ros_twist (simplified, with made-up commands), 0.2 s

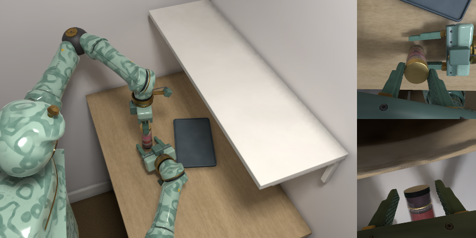R 433 284 45, -27 93 -25, -96 -28 0, 62. L 430 282 149, -1 1 -100, -9 -100 -1, 39. Base. Camera 348 -500 1033, 17 65 -74, 97 -24 1

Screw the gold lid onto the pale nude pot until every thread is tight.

right_twist: {linear: {x: -0.003, y: 0.004, z: 0.003}, angular: {x: 0.00, y: 0.00, z: 0.00}}
right_gripper: {position: 0.032}
left_twist: {linear: {x: 0.000, y: 0.000, z: 0.000}, angular: {x: 0.00, y: 0.00, z: 0.00}}
left_gripper: {position: 0.036}
cmd_vel: {linear: {x: 0.000, y: 0.000}, angular: {z: 0.00}}
